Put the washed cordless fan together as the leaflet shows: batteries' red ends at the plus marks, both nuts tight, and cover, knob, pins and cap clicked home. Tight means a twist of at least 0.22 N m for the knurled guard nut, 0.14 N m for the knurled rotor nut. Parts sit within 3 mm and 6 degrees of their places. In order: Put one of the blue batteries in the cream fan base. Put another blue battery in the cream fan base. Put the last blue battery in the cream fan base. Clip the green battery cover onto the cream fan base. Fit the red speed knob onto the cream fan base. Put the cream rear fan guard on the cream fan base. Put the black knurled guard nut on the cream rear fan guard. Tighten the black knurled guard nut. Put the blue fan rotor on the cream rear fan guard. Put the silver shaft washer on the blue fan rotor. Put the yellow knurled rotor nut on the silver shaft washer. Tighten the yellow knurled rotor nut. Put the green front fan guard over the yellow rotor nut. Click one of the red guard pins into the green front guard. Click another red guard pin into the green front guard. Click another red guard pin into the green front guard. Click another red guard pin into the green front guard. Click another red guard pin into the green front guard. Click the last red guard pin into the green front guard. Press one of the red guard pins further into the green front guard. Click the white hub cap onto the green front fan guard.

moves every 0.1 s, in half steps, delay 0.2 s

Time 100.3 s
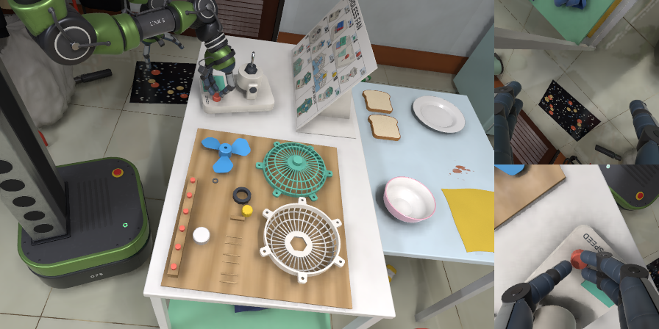C552 R505672457500600500414500551007t500487645i512512647m488511646e427602408 L450710546532592522424539448126t500575645i512426647m488426647e385604504

R499508497t500505500i500495500m500495500
R499512497t500503499i500498499m500498499
R499514497t500507497i500495498m500495498
R496520499t500505498i500497499m500497499
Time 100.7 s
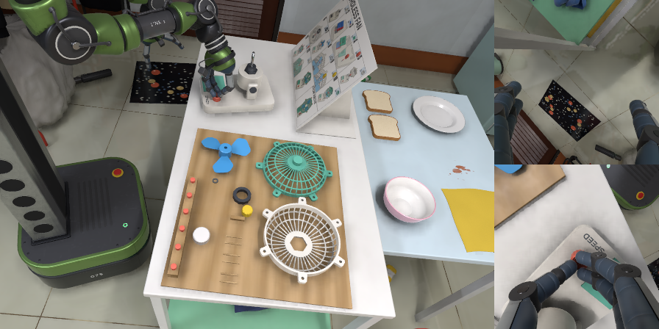C552 R505673457500600500414500551000t500493646i512506647m488506647e427602408 L450710546532592522424539448126t500575645i512426647m488426647e385604504

R496524499
R494526498
R494530500t500504498
R496530499t500506497i500499500m500499500
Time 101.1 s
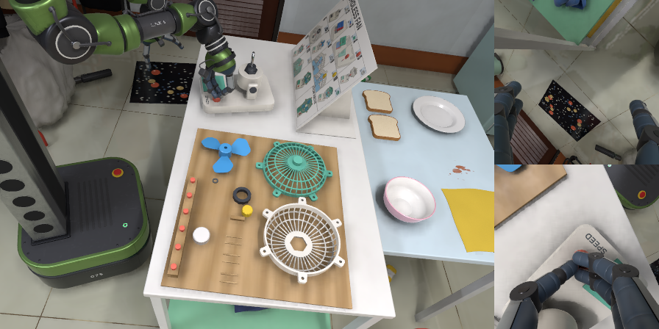C552 R506674457501600500414501551000t500493645i512503645m488503645e428602408 L450710546532592522424539448126t500575645i512426647m488426647e385604504

hold
R497530497t500508497i500498500m500498500
hold
Rt500509497i500497500m500497500
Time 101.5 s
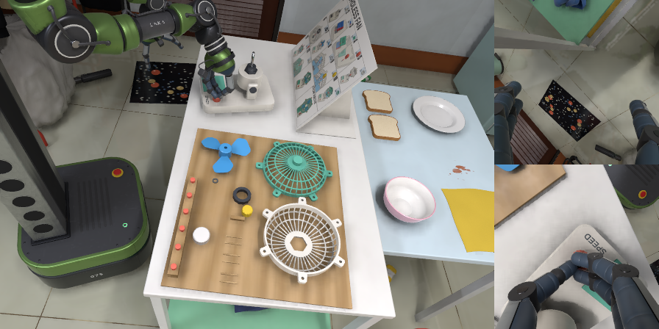C552 R506674457501600500414501551000t500492645i512502644m488502644e428602409 L449710546532592522424539448126t500575645i512426647m488426647e385604504

Rt500510496
Rt500511495i500496499m500496499
hold
R494520498t500508496i500499500m500498500
R494502498t500497499i500509502m500509502
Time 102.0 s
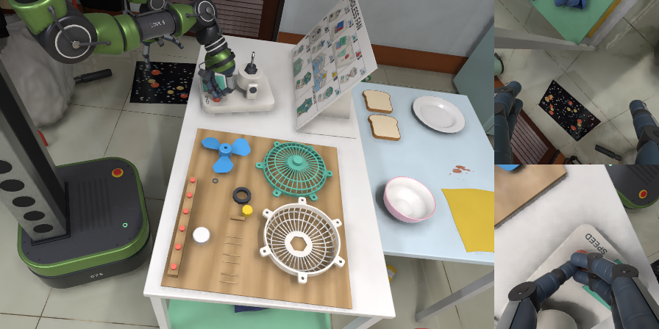C552 R506675457501600500414501551000t500493644i512502643m488502644e428602409 L449710546532592522424539448126t500575645i512426647m488426647e385604504

R494492498t500484501i500521503m500521503
R494486498t500480502i500520503m500520503
R494486498i500523503m500523503
R494488498m500515502
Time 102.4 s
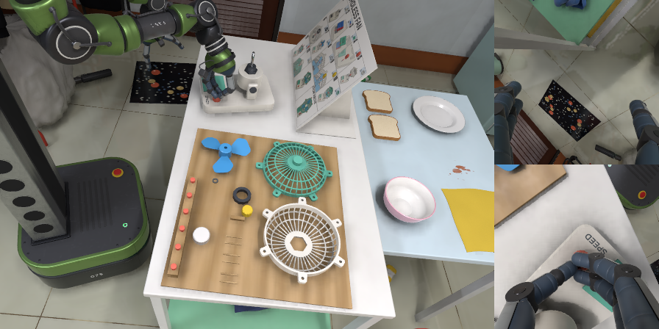C552 R506674457500600500414500551009t500485644i512511644m488511644e428602408 L450710546532592522424538448126t500575645i512426647m488426647e385604504

Ri500506501m500507501
Rm500501500
Ri500499500
Rm500498500
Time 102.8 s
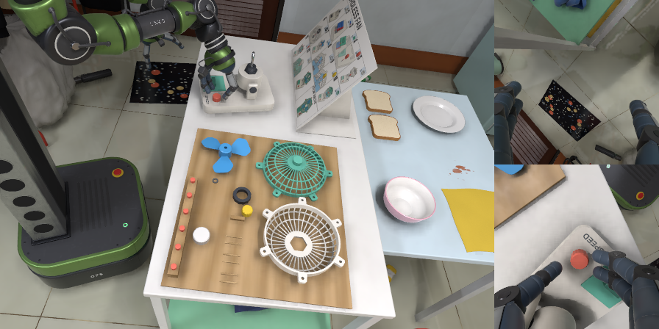C552 R505672457500600500414500551037t500473645i512527647m488528647e427602408 L450710546532592522424539448126t500575645i512426647m488426647e385604504

Ri500499500m500499500
hold
hold
R498502499503500503500
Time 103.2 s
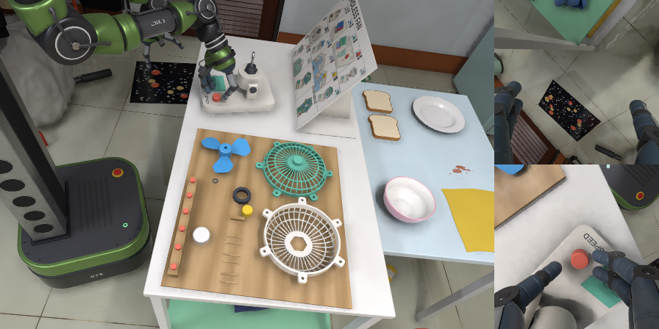C552 R505673457500600500414500551036t500473645i512526647m488526647e427602408 L450710546532592522424539448126t500575645i512426647m488426647e385604504

R498504499504500506500
R498510499506500508500
R497516501
R497520501
R498522499
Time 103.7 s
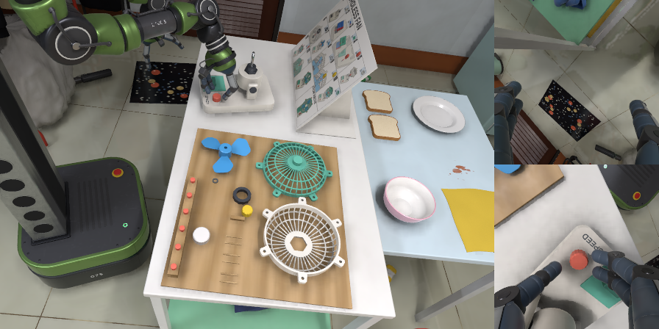C552 R505674457497600502414496551036t500473645i512526647m488526647e428602408 L450710546532592522424538448126t500575645i512426647m488426647e385604504

R498516499
hold
hold
hold
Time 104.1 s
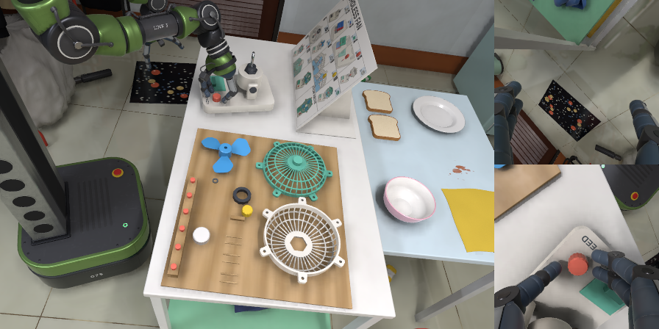C552 R505677457496600503414495551036t500473645i512526647m488526647e429602409 L450710546532592522424539448126t500575645i512426647m488426647e385604504

Rt500504500i500496500m500496500
Rt500508500i500492500m500492500
Rt500507499i500495499m500495499
Rt500502500i500497500m500497500
Rt500504500i500495500m500495500
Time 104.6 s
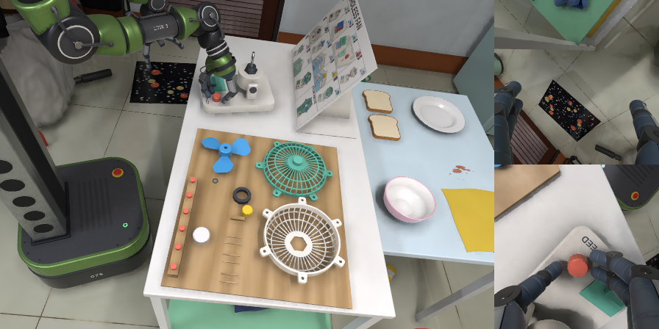C552 R505677457496600503414495551026t500478645i512521647m488522647e429602409 L450710546532592522424538448126t500575645i512426647m488426647e385604504

hold
Rt500502500i500498500m500498500
Rt500509496i500493497m500493497
Rt500518491i500487494m500486494
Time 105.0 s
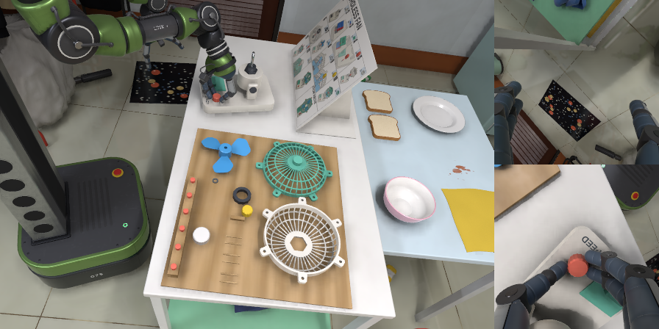C552 R505677457496600503414495551019t500482645i512517647m488518647e429602409 L450710546532592522424539448126t500575645i512426647m488426647e385604504

Rt500519491i500485494m500485494
Rm500485494
Rt500519492i500485495m500484494
Ri500485494
Rm500483493
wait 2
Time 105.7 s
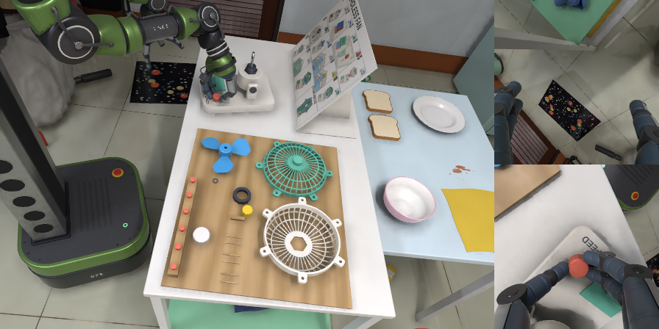C552 R505677457496600503414495550016t500484644i512516646m488517646e429602409 L450710546532592522424538448126t500575645i512426647m488426647e385604504

Rm500484494
R498496499
R498494499
R498492499
hold
R499492497
Rt500518492i500486495
R499492497
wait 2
Rt500509497i500493498m500492498
Rt500501500i500499500m500499500
Rt500499500i500501500m500501500
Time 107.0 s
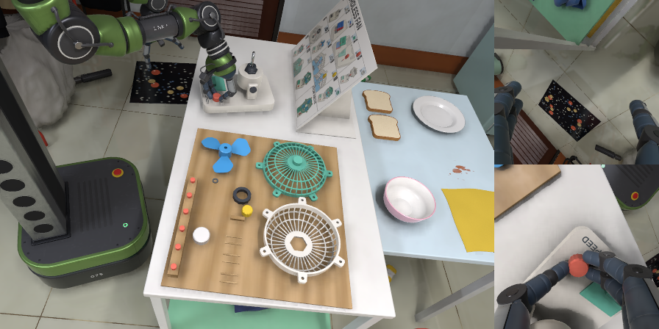C552 R505677457496600503414495550016t500483644i512516646m488517646e428602408 L450710546532592522424538448126t500575645i512426647m488426647e385604504

R498494499t500498499i500502499m500502499
Rt500497499i500503499m500503499
Rt500495500i500505500m500505500
Rt500495501i500505500
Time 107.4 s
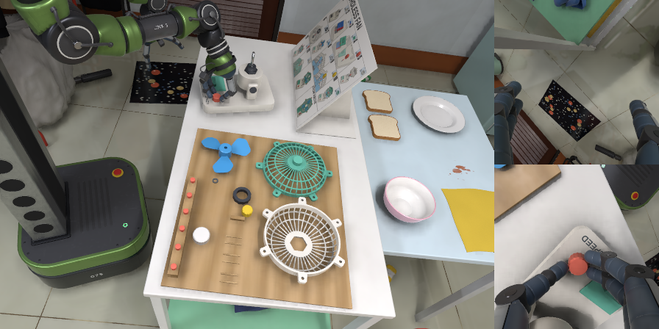C552 R505676457496600503414495550022t500480644i512518646m488519646e428602408 L450710546532592522424539448126t500575645i512426647m488426647e385604504

hold
R499492497i500502500
R499476497
R501462492500502500500
